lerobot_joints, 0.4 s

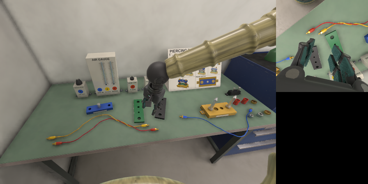R joints 142 40 45 137 -78 -58 129, 534 -134 174, 19 1 -98, 73 66 15, 50. Torso joints 666. Base. Camera 134 -12 622, 76 -10 -64, -14 -99 0
{"j1.pos": 142.1, "j2.pos": 40.3, "j3.pos": 45.1, "j4.pos": 136.7, "j5.pos": -77.8, "j6.pos": -57.8, "j7.pos": 129.1, "grip.pos": 44, "t1.pos": 665.8, "forward.pos": 0.0, "left.pos": 0.0, "turn_left.pos": 0.0}

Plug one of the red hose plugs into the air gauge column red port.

{"j1.pos": 141.0, "j2.pos": 37.4, "j3.pos": 43.1, "j4.pos": 136.6, "j5.pos": -76.2, "j6.pos": -57.0, "j7.pos": 146.1, "grip.pos": 45, "t1.pos": 666.6, "forward.pos": 0.0, "left.pos": 0.0, "turn_left.pos": 0.0}
